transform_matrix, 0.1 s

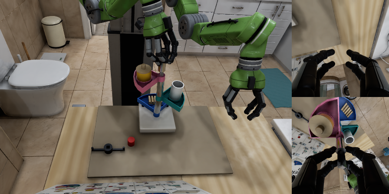R 436 103 1145, 24 33 -91, -71 70 7, 20, tips 18 -16 146, 18 19 147, -18 5 142, -18 -6 142. L 582 340 1048, 33 9 -94, 21 96 17, 29, tips 18 23 147, 18 -22 146, -18 -22 147, -18 23 147. Base. Camera 985 -21 1497, -72 9 -68, 6 100 7
right matrix: -0.660 -0.712 0.238 0.436 -0.633 0.698 0.334 0.103 -0.404 0.070 -0.912 1.145; gripper: 0.020; thumb: 0.018 -0.016 0.146; index: 0.018 0.019 0.147; middle: -0.018 0.005 0.142; ring: -0.018 -0.006 0.142
left matrix: -0.921 0.212 0.326 0.582 0.254 0.963 0.090 0.340 -0.295 0.166 -0.941 1.048; gripper: 0.029; thumb: 0.018 0.023 0.147; index: 0.018 -0.022 0.146; middle: -0.018 -0.022 0.147; ring: -0.018 0.023 0.147
base: 0.000 0.000 0.000

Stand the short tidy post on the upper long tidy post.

right matrix: -0.660 -0.712 0.237 0.435 -0.633 0.698 0.334 0.103 -0.404 0.070 -0.912 1.140; gripper: 0.005; thumb: 0.018 0.002 0.139; index: 0.018 -0.007 0.135; middle: -0.018 -0.006 0.136; ring: -0.018 0.005 0.136
left matrix: -0.921 0.212 0.326 0.582 0.253 0.963 0.090 0.340 -0.295 0.165 -0.941 1.048
